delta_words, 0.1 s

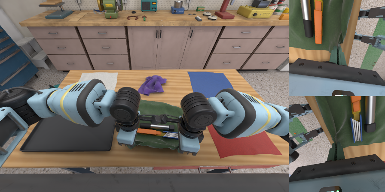R 138 446 129, 0 99 -17, 16 16 97, 4. L -47 442 157, 0 100 -10, -18 -10 -98, 3. Base. Head 0 49. Camera 1363, 0 75 66, 100 0 0

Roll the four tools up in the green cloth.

R right 3 up 18 away 18 tipnear 3 open 2 L right 2 up 18 away 20 tipnear 3 open 3 B500500500
